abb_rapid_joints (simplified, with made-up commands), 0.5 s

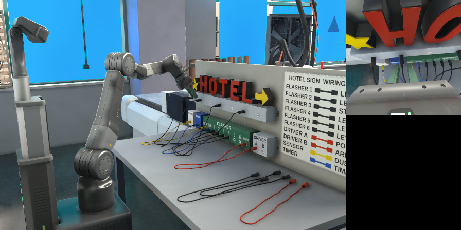R joints -35 35 53 -22 63 40, 689 276 1099, 58 -1 -82, -1 -100 0, 21. Torso joints 337. Base. Camera -210 -1261 1383, 44 87 -21, 89 -45 -2
MoveAbsJ [-35.0,35.1,53.3,-22.0,63.5,40.3], v10, fine, tool0;
g_MoveTo 21.1;
Set_torso [337.4];
Set_base [0.0,0.0,0.0];

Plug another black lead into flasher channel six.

MoveAbsJ [-30.0,24.8,66.8,-20.0,58.8,36.3], v200, fine, tool0;
Set_base [0.2,0.0,0.0];
